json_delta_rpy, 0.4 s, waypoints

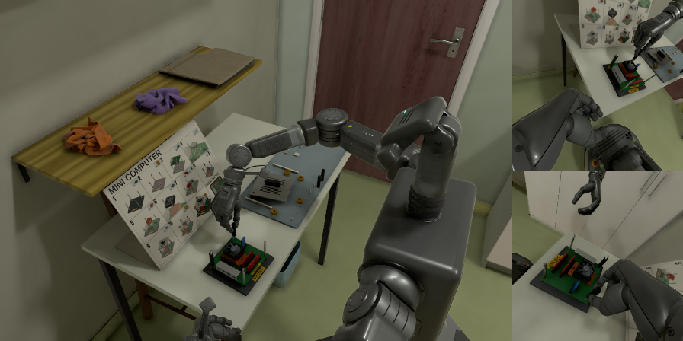R 504 -31 89, -15 0 -99, 6 100 -1, 1, tips 16 36 124, 16 59 125, 7 44 66, -10 42 59, -22 41 54. L 333 255 95, -42 -66 -62, -90 23 37, 20, tips 15 -29 124, 21 -64 125, 4 -64 125, -12 -65 122, -27 -67 109. Base. Camera 43 653 990, 37 -67 -64, -87 -49 0

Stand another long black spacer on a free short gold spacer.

{"right": {"position": {"x": 0.7, "y": 0.3, "z": -23.5}, "rotation": {"roll": 0.0, "pitch": -0.1, "yaw": 0.0}, "grip": 0.00, "thumb": {"thumb_x": -0.1, "thumb_y": 2.2, "thumb_z": -0.4}, "index": {"index_x": 0.6, "index_y": -2.8, "index_z": -0.6}, "middle": {"middle_x": -0.1, "middle_y": -0.1, "middle_z": -0.2}, "ring": {"ring_x": -0.1, "ring_y": -0.7, "ring_z": -0.4}, "little": {"little_x": 0.5, "little_y": -0.3, "little_z": 0.5}}, "left": {"position": {"x": -0.1, "y": -0.1, "z": 0.0}, "thumb": {"thumb_x": 0.0, "thumb_y": -0.2, "thumb_z": 0.0}, "index": {"index_x": 0.0, "index_y": 0.3, "index_z": 0.5}, "middle": {"middle_x": 0.0, "middle_y": 0.1, "middle_z": 0.0}, "ring": {"ring_x": 0.0, "ring_y": -0.6, "ring_z": 0.0}, "little": {"little_x": 0.1, "little_y": 0.2, "little_z": 0.0}}, "base": {"forward": 0.1, "left": 0.1, "turn_left": 0.0}}
